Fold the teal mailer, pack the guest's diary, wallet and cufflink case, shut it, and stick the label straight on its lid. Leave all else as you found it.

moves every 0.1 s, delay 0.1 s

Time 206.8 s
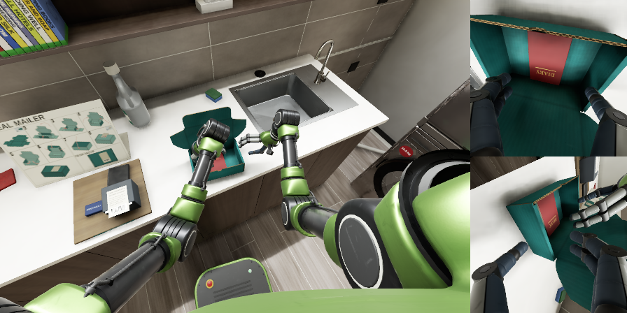C557 R514683377418557501443418501066t500458646i512542647m488541647e549650291 L472683369507594534406518471116t500568645i512434647m488434647e456645271

L449481482528479476500
L445487483523475474500
L443493485518472472500
L443498486514470471500
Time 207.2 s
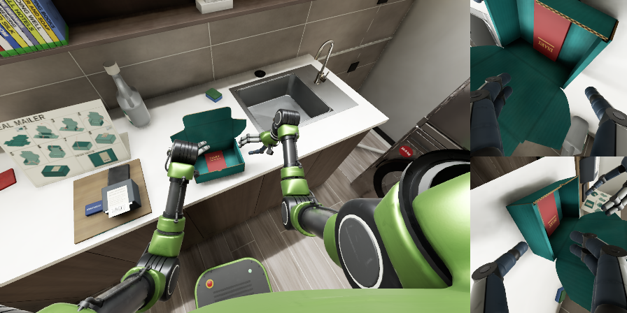C557 R514683378418557501443418501066t500458646i512542647m488541647e549650292 L455674364518569570425556464116t500568645i512434647m488434647e446655250

L444504488510469471500
L445507489507468470500
L447509491504468471500
L449510492502468471500
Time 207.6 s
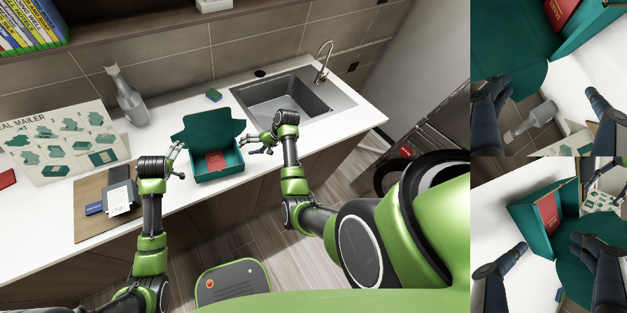C557 R514683378418557501443418501066t500458646i512542647m488541647e549650292 L435675360511553584465581453116t500568645i512434647m488434647e441657239

L451511493499468471500
L453511494497467472500
L454511494495467472500
L456511495494466473500
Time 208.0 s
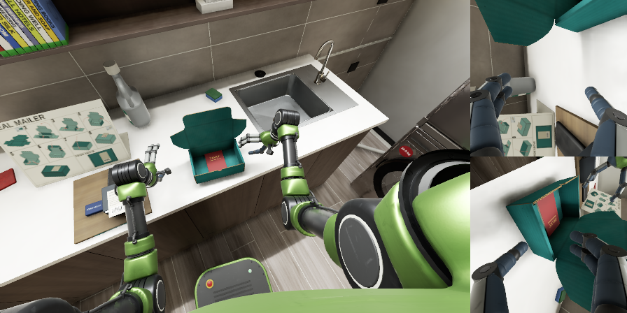C557 R514683378418557501443418501066t500458646i512542647m488541647e549650292 L419678358498552586508586449116t500568645i512434647m488434647e439657239

L457510495492466474500
L458510496491466474500
L458509497490466475500
L459509497489466475500
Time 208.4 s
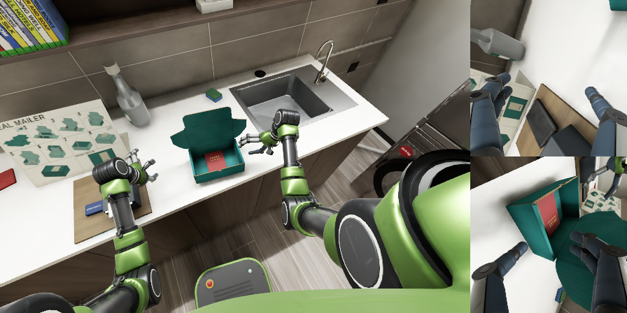C557 R514683378418557501443418501066t500458646i512542647m488541647e549650292 L404682357482561577554571455116t500568645i512434647m488434647e435656245

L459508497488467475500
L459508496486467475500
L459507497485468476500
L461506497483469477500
